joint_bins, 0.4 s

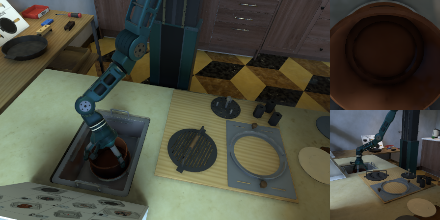R joints 25 21 43 42 -73 70, 449 -94 708, 0 0 -100, -37 -93 0, 148, tips 0 -88 150, 77 44 150, -76 44 151. Torso joints 755. Base. Camera 813 238 1465, -65 -18 -73, -32 95 5

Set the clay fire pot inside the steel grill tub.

128 118 161 124 111 144 255 128 120 123 135 132 123 121 132 123 128 128 128 128
